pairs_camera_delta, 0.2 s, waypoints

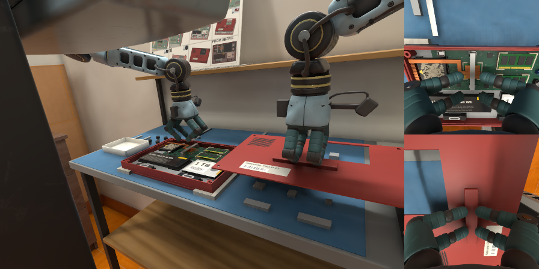R 194 57 403, 11 95 30, -57 31 -76, 9, tips 19 -13 108, 19 13 109, -19 13 109, -19 -13 109. L -46 23 691, 11 95 30, 82 9 -57, 22, tips 19 19 109, 19 -19 109, -19 -19 110, -19 19 109. Base. Camera 1073, -11 -95 -30

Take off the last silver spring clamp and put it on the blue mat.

R: position x=+0 y=-1 z=+0 rotation rx=+0.1 ry=+0.0 rz=+0.0 grip=-9 thumb thumb_x=+0 thumb_y=+16 thumb_z=-15 index index_x=+0 index_y=-22 index_z=-22 middle middle_x=+0 middle_y=-22 middle_z=-22 ring ring_x=+0 ring_y=+22 ring_z=-25 | L: position x=+0 y=+8 z=-1 rotation rx=-0.3 ry=+0.0 rz=+0.0 thumb thumb_x=+0 thumb_y=+0 thumb_z=+0 index index_x=+0 index_y=+0 index_z=+0 middle middle_x=+0 middle_y=+0 middle_z=+0 ring ring_x=+0 ring_y=+0 ring_z=+0 | base forward=+0 left=+0 turn_left=+0.0
